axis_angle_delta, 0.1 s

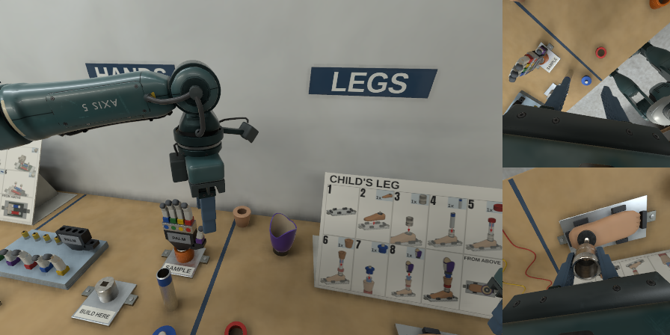R 437 -399 114, -1 0 -100, 3 100 0, 37. L 420 154 308, -1 2 -100, -86 -50 -1, 57. Base. Camera 119 17 568, 87 17 -47, 19 -98 0

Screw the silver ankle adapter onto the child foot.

right position: -0.6 0.3 -0.5; rotation: 0.06 1.00 0.00 2.1; gripper: 0.0
left position: 0.0 0.0 0.0
base: 0.0 0.0 0.0
